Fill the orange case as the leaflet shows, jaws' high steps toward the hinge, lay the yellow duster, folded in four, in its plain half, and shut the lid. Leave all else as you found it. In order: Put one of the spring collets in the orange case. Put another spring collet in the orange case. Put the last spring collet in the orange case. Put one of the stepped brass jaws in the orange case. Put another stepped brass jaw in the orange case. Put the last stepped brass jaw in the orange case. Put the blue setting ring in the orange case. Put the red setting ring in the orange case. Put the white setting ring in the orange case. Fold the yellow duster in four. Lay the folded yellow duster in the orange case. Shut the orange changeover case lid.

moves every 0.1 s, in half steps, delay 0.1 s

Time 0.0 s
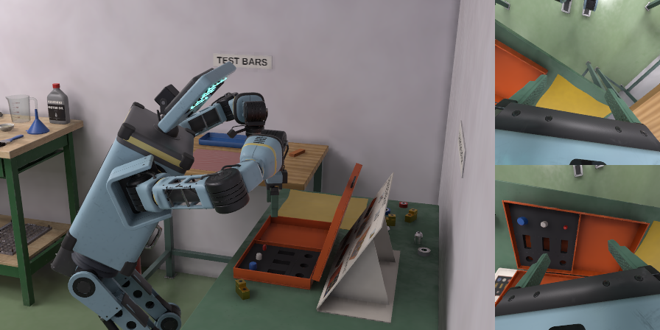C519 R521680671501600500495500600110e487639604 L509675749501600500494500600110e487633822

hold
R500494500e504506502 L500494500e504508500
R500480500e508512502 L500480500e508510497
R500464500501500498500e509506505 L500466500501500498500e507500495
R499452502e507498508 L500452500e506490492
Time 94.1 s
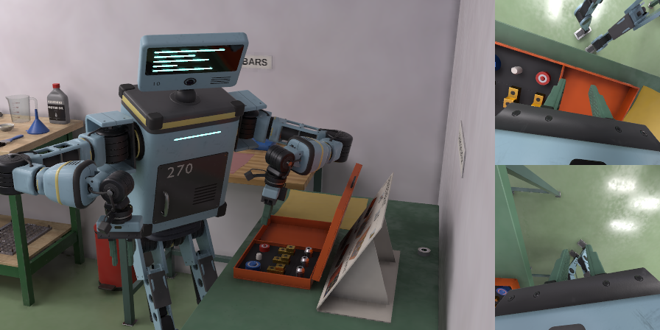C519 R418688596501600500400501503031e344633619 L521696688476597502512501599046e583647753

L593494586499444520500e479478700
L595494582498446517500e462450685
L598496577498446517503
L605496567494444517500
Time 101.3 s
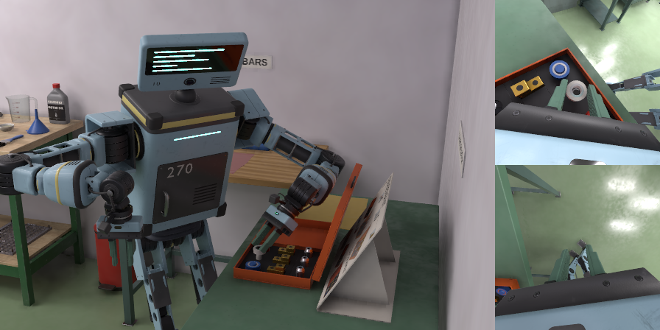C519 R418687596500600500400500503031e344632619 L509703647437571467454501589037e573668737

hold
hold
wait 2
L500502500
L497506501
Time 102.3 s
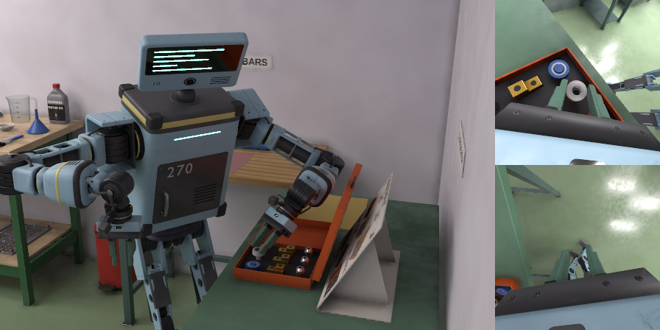C519 R418687596500600500400500503031e344632619 L508705647437571467454500589037e573669737

L500510500
L498512499
L498510499
L500508500
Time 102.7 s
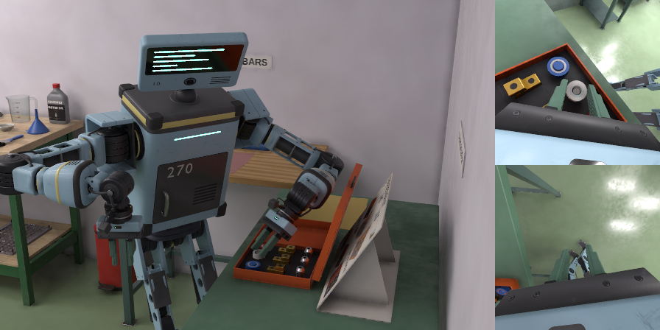C519 R418687596500600500400500503031e344632619 L508707647437571468454500589037e572670737

L500510500
L498510499
L498508499
L500508500
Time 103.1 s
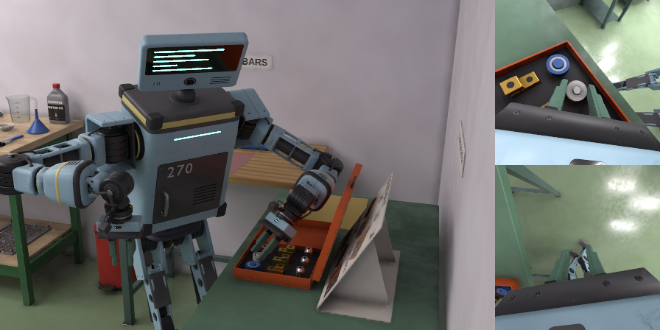C519 R418687596500600500400500503031e344632619 L508709647437571467454500589037e572671737

hold
hold
L500500500500500500500
hold
hold
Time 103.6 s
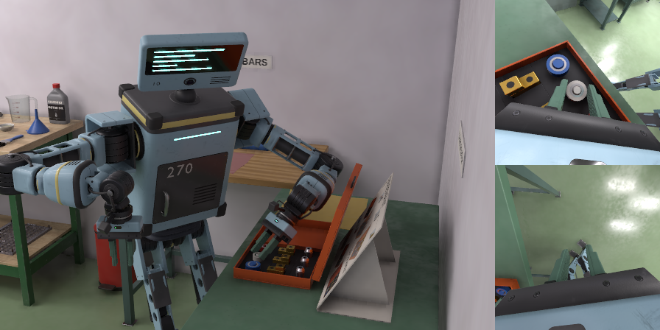C519 R418688596500600500400500503031e344632619 L508709647437570467454500589037e572671737

hold
L500500500500500500510
hold
hold
hold
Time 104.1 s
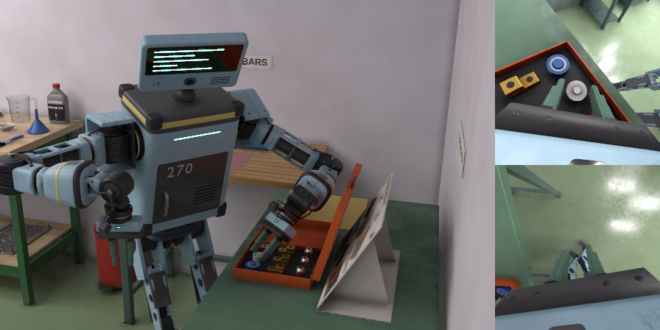C519 R418687596500600500400500503031e344632619 L508709647437570467454500589047e572671737

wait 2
L500478500
L500454500501500498500
L498442499
L498448499
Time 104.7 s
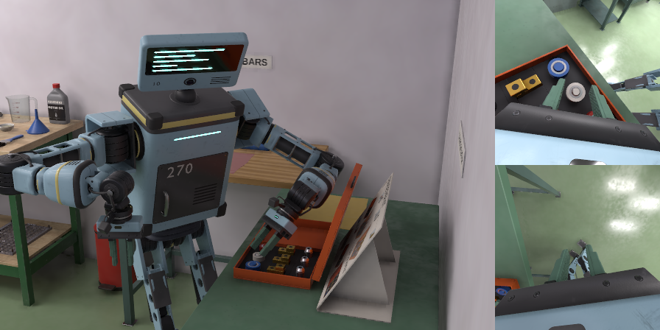C519 R418687596500600500400500503031e344632619 L508703647438571467454500589047e573668736

L500468500
hold
hold
hold
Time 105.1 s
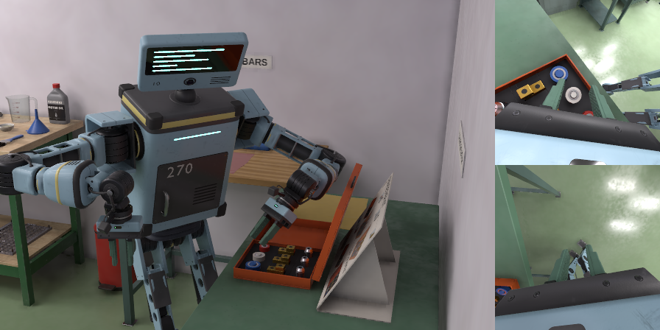C519 R418687596500600500400500503031e344632619 L508697647438571467454500589047e574666736

B499501503
B496504512
B493507524
B489511537
B485515549
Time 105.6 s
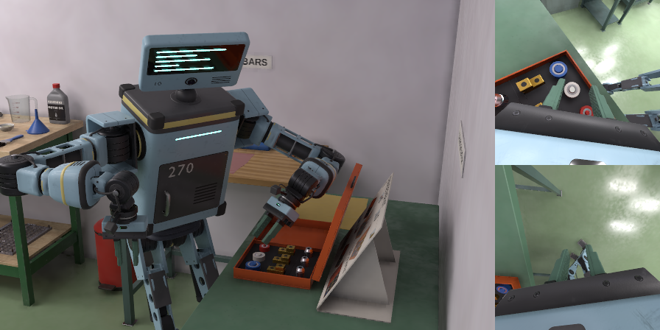C519 R425688597501600500400501498031e353632617 L512697653439571464450500586047e574666748

B481517559
B479519566
L499498502 B478521571
B477522574
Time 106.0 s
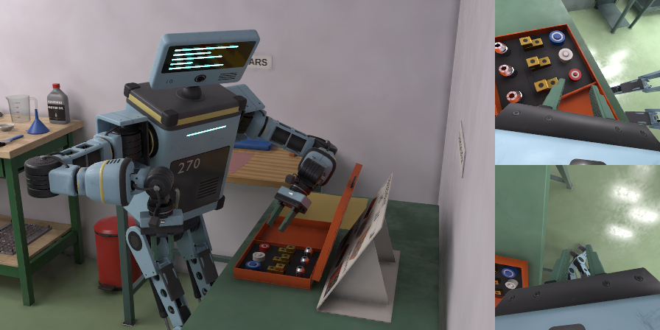C519 R450687608500600500402500479031e377632613 L526697679447571454435500576047e569666785

B476521576
B476521575
B477520571
B479519565
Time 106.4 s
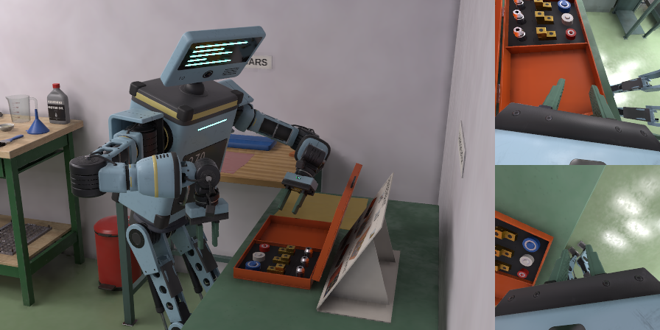C519 R479687627500600500409500458031e406632615 L536697713459571443419500559047e554666826

B482516557
B486514548
B490511536
B493507524
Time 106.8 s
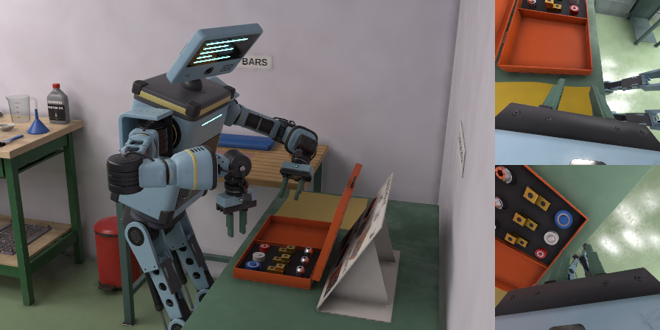C519 R496687644500600500418500443031e424632620 L539697738469571437411501545047e539666850

B497503511
hold
hold
hold
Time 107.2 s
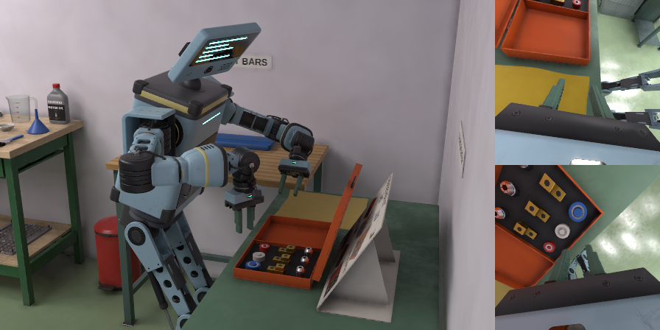C519 R499687647501600500419500441031e427632621 L539697743471571436409500542047e537666853

hold
hold
hold
hold
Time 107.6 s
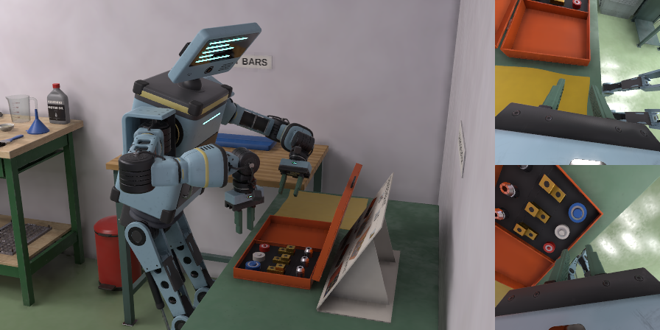C519 R499687647501600500419500441031e427632621 L539697743470571436409500542047e537666853

R520504526500510500500 L510502516506526496500
R542508553502520501505 L521502533511554492500
R564512577501526503500 L530502542514568489500
R574516592501532503508 L533502546514574485500
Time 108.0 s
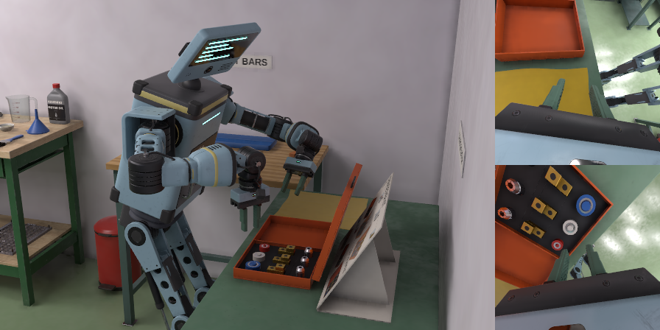C519 R507689657500600501413500452036e439633621 L543698749456577453428501569047e541663847

R580516599502536501500e620506530 L534502549514576482500
R580514599503536499506e617504539 L535502549510576480500
R579514601501536498500e614508549 L538502549508578479500
R579518601502536501503e610512556 L541504548506578479503
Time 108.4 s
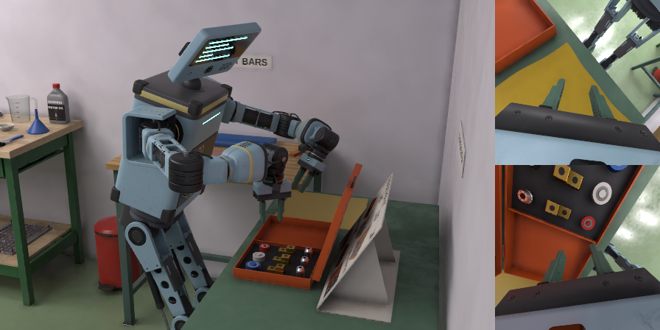C519 R525692679500600502403500477047e465635630 L550698759450586487477501597047e546656837

R580516599502536501500 L542502546502576479500e516456477
R580514599503538499500 L543504544499576479500e514448489
R581512602501538498500 L545500543496576478500e511442501
R579516601503536499500 L545504543493576478500e505460512
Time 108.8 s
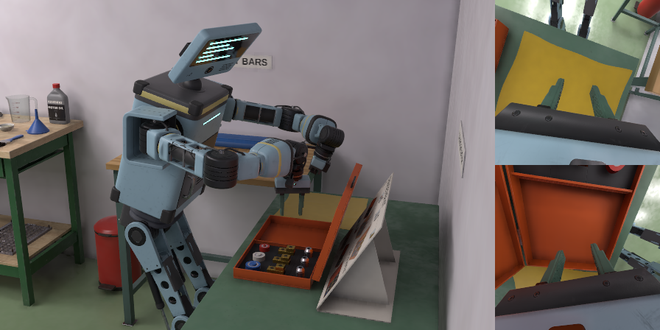C519 R542696700499600503400499505050e487638646 L560698769465593512534501594050e549646834

R580514599504534497500 L546500542489576481500e500474522
R578514594502534496500 L545502539487576482500e498484530
R564512577501528498500 L545500534483576485500
R547510558501520498500 L544500533482576486500
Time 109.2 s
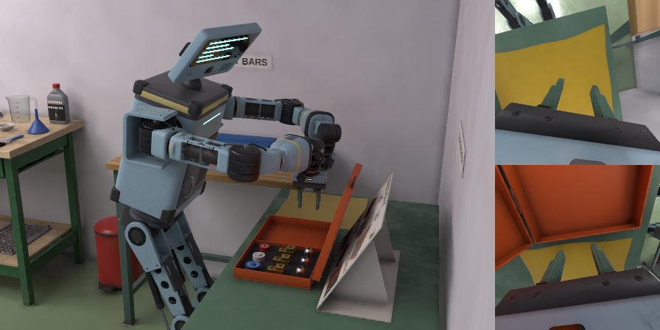C519 R558699720501600505404499529050e501640666 L570699777486598517580501560050e548642840

R526504529501512498500 L544500533481576488500
L542500533481576493500
L539502529479576496500
L539502529479576498500
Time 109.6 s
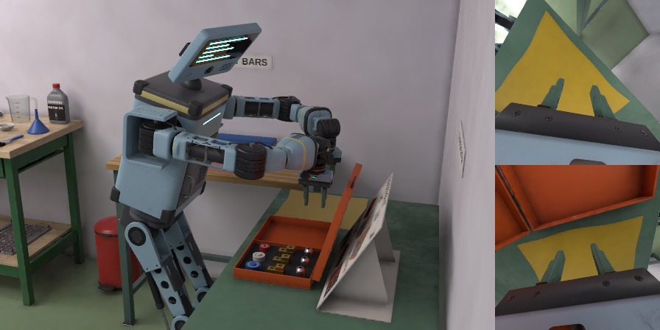C519 R562699724501600505406500534050e503641671 L579699784499600506600501507050e545642851

L535504529480568499500
L527504523484556501500
L516502513490534502500
hold
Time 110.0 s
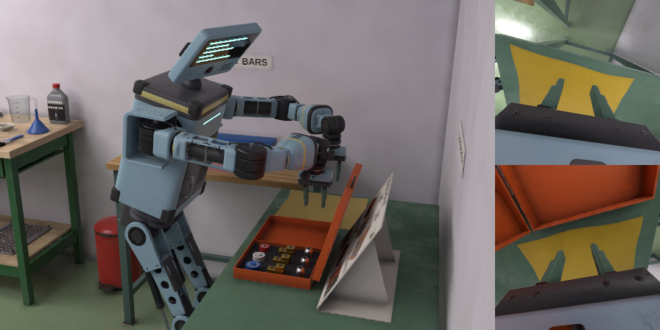C519 R562699724502600505406500534050e503641671 L585699789498600495594500467050e543643857

L500500500
hold
hold
R503520499 L497522501
R504542500 L497544501500498500500
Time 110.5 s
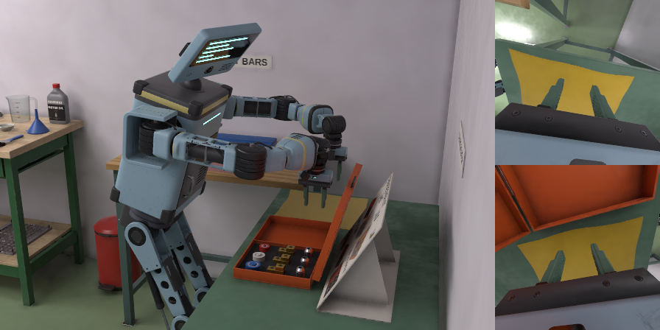C519 R562700724502600505406500534050e503641671 L585700789498600495594500466050e543644857

R504556500 L497556501
R504554500 L500554500501498498500
R503550499 L500550500
R500542500498498499500 L499542502
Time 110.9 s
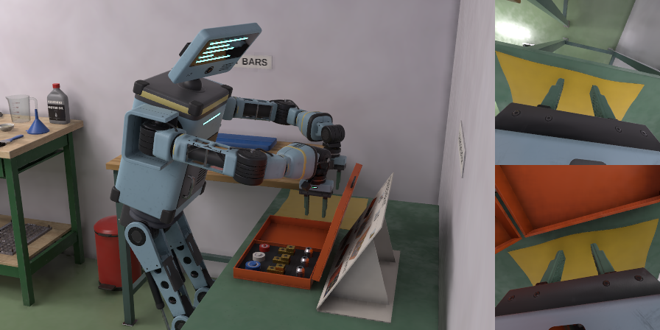C519 R563711724501600505406499534050e503648673 L585712790499600495595500467050e542649856

R500524500 L498524499
hold
hold
hold
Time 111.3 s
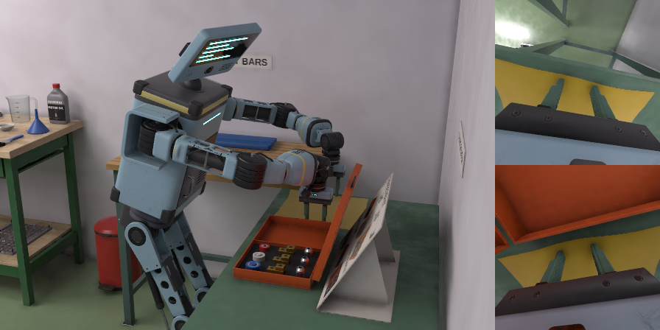C519 R563715724502600504406500533050e503649673 L584716789499600495595500467050e542650856

hold
L502500501
R500502500 L502502501
hold
R500504500 L500504500
L500504500
L500504500
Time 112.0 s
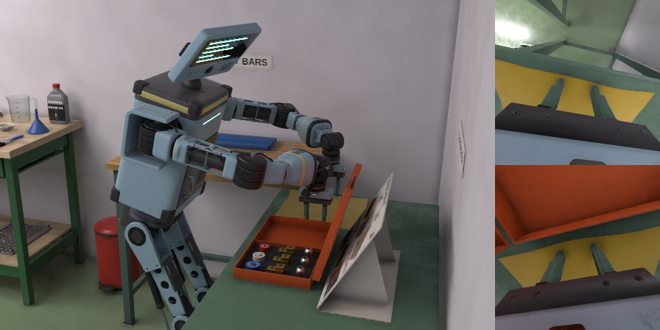C519 R563716724502600504406500533050e503649673 L585716790499600495595499467050e542651856

L500504500
hold
hold
R500504500502500501490 L500504500500500500490
R500504500502500501490 L500504500500500500490
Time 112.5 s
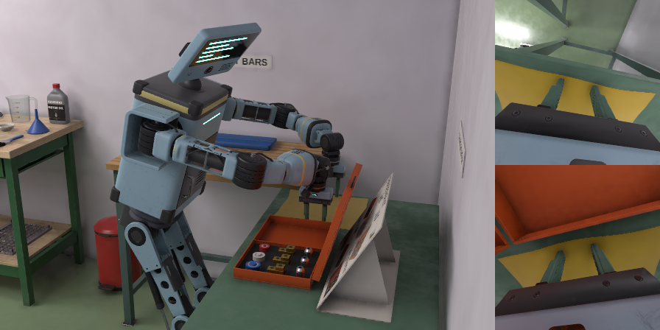C519 R563716724501600505406500533045e503650673 L585717790499600495595499467042e542651856

R500504500500500500490 L500504500500500500490
R500504500500500500490 L500504500500500500490
R500504500500500500490 L500504500500500500490
R501504498500500500490 L500504500500500500490
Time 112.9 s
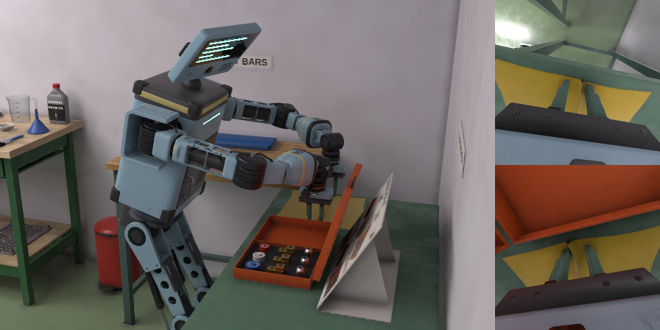C519 R563716724502600505406500533025e503650673 L584717790499600495595499467023e542651856

L500504500500500500495
R501504498500500500497
hold
hold
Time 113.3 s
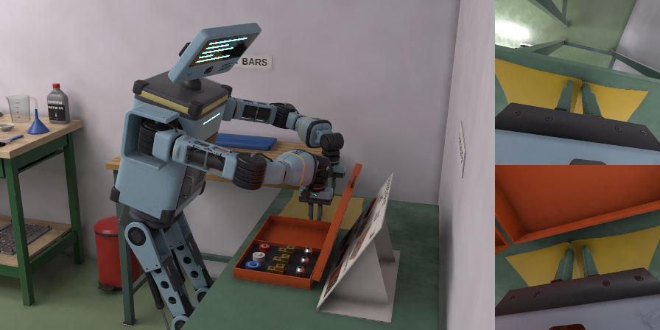C519 R563716724502600505406500533018e503650673 L584717790499600495595499467018e542651856

R500504500500500500491 L502504501499500502491
R500504500500500500491 L502504501499500502491
R500504500500500500495 L500504500500500500495
L500504500500500500495
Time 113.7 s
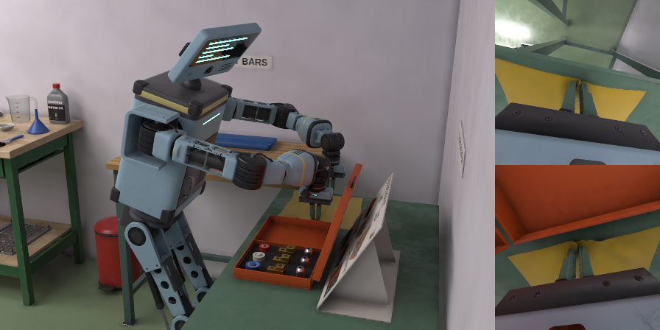C519 R563716724502600505406500533006e503650673 L585717789499600495595500467003e542651856

hold
hold
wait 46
R504474497 L503474499
R509444496 L508442497
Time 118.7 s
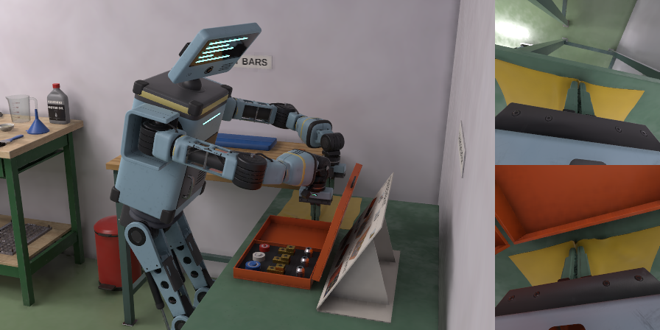C519 R563715724502600505406500533002e503649673 L585716790498600495594500467002e542650856

R517420493499500497500 L519420494500500496500
R522418491498500495500 L522418493499500493500
R533416488496500491500e507448504 L530414490496500491500
R540416487496498487500 L535416489495498488500
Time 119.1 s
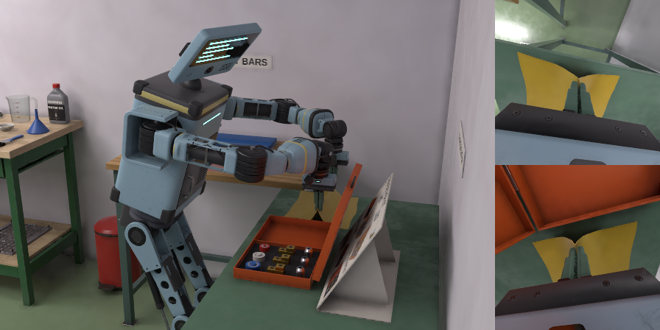C519 R567698722505600504406503533002e504639673 L589699788502600494594496467002e543643855

R545418487495498484500 L538418488497498485500e506460492
R538428488493498483500 L531426491496498482500
R500466500492498480500 L496466503495498479500
R457512514493498478500 L456514516493498478500
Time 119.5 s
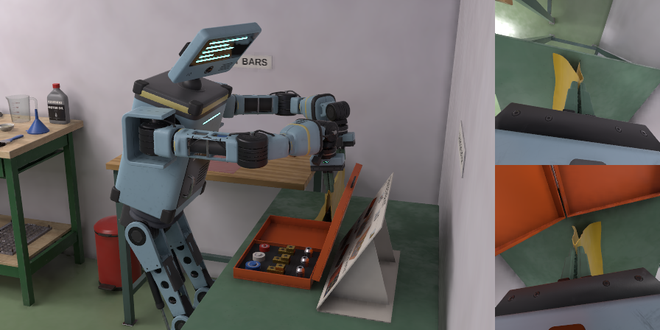C519 R575681720517599500406517531002e504631672 L596682786514598490594483469002e543637857

R433538522495500479500 L433538522492500480500
R426544523494500481500 L427542524494500481500
R429550520495500484500e485518472 L430550523497500485500
R434554520497500489500e489520481 L435554521496500487500
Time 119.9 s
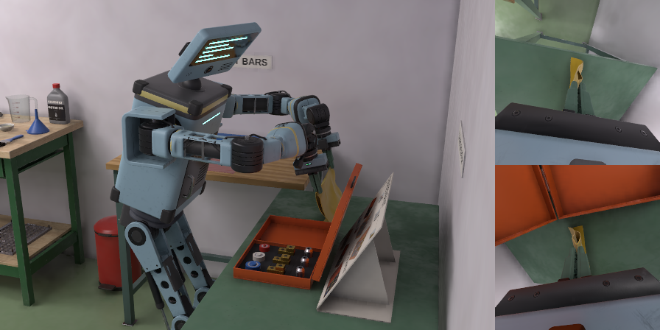C519 R561689724533594495410533529002e500635663 L581690790529595486590468471002e535642871

R438558520497500492500 L438558520497500489500
R439560518496500491500 L441560519497500492500
R439562518497500492500 L441560519496500494500
R441560519498500495500 L441558519498500495500
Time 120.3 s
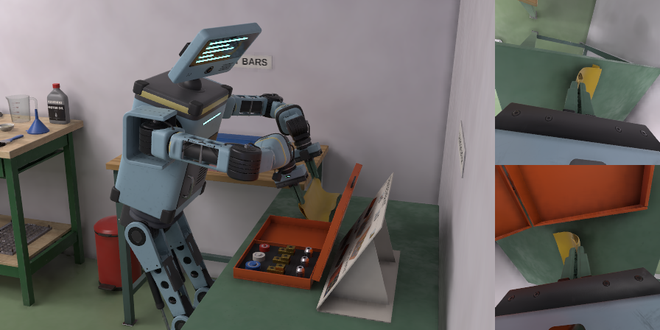C519 R547702729540591492413540529002e499643662 L568703795537592483587460472002e527646880

R446552517 L448552518
R454544515 L456544516e484506514
R474526507 L475526510500500500500
L492508503
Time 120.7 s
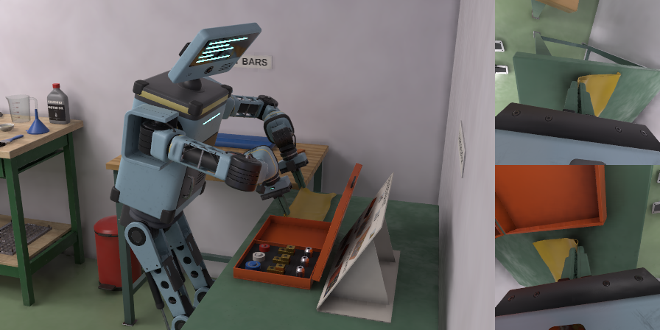C519 R537713732541591492414542528002e498649663 L557713798538591482586458472002e523648883

hold
R500502500
hold
hold
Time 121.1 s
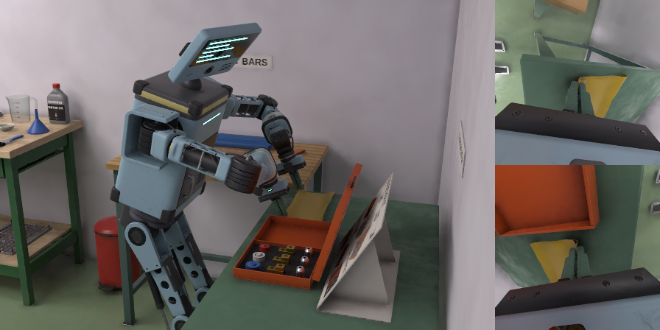C519 R536713732541591492414542529002e498649663 L557713798538591482586458472002e523648883

R500498500500498500528 L502500501500500500527
R497496501 L499496502501500503500
R479482505503500511500 L480482508504500513500
R462468512510502525513 L465468511510500525511
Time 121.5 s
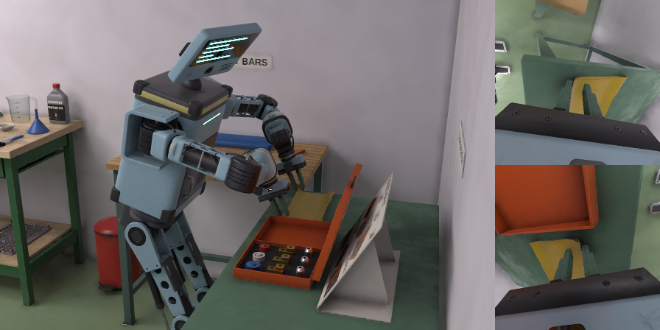C519 R534711733538592493412539528031e498648663 L556712799534592483588462471029e523647884

R460450518513508536500e504472497 L477452502513508536500
R467444521516518539507e508474506 L503444486513520540507
R477460536516538526500e513492522 L541458458507542530500
R484486548512558513506e518512539 L567484435502560519506
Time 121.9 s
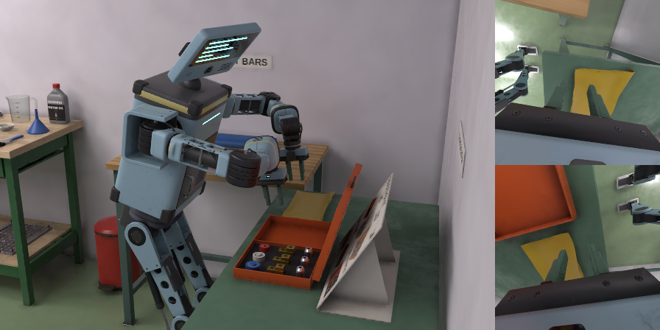C519 R527701738515599500412514545039e499644664 L556702796508599489588487454038e530643877

R493498557509566505500e522520549 L570496424499566511500
R504500558509566500507e520520553 L563498420498568508507
R516502557508566497500e519518555 L552500421499568506500
R525500556509566496506 L540500422499568506506
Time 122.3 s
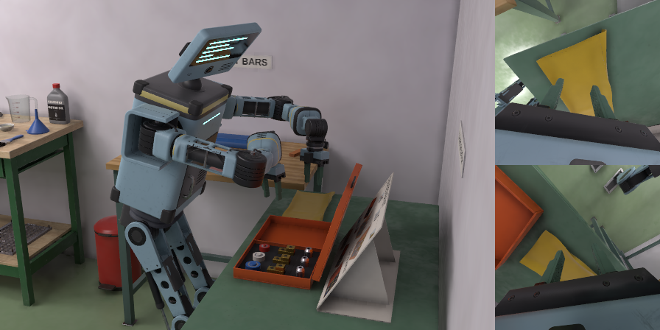C519 R528701750514599500444508583052e504648675 L570701779494599488556493417051e542644857

R536502552509568496500 L528502427501568507500
R546500546507566495507 L521500432501568507507
R553500541506566492500 L513500439504568506500
R559502534506566492505 L506502445504566505506
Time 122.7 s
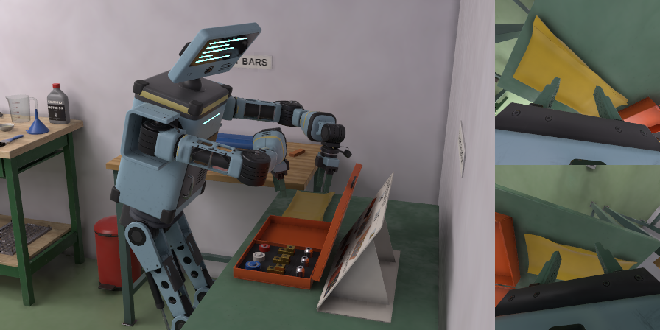C519 R537701761517598498492504600065e507652688 L575701764483598496508497400064e548645836

R562502525506562492500 L500502455504562505500
R556500517504556493500e507496544 L498500465504556505500e504488435
R536500509502534496500 L498500481502534501500
L499500493500512500500
